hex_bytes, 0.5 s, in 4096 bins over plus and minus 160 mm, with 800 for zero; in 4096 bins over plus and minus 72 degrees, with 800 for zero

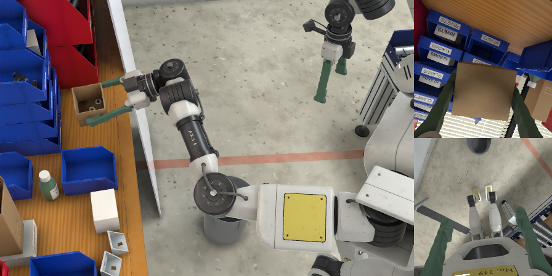R 414 1004 991, 13 99 -9, 57 0 82, 124. L -257 1050 913, -93 31 -19, 26 20 -95, 86. Camera 2189, 5 79 61, 100 -6 0

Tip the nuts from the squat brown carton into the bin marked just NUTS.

800800800800800800000667ADA88B85E89452C58C
